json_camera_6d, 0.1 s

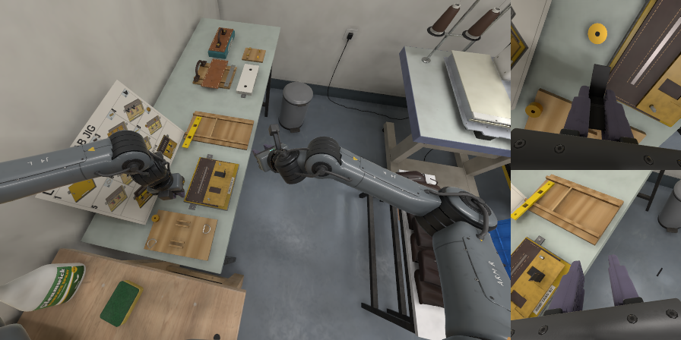R 21 -66 668, -34 -28 90, 88 -44 20, 34. L -277 84 687, 0 41 91, 99 -12 5, 20. Base. Camera 1551, 0 -41 -91
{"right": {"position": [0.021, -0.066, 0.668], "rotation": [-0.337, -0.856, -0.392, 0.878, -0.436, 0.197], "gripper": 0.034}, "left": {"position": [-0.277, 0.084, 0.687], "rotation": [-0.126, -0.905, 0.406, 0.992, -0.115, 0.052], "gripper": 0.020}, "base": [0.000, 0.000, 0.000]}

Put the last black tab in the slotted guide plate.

{"right": {"position": [0.021, -0.066, 0.668], "rotation": [-0.337, -0.856, -0.392, 0.878, -0.436, 0.197], "gripper": 0.034}, "left": {"position": [-0.233, 0.074, 0.684], "rotation": [-0.481, -0.800, 0.359, 0.877, -0.439, 0.197], "gripper": 0.000}, "base": [0.000, 0.000, 0.000]}
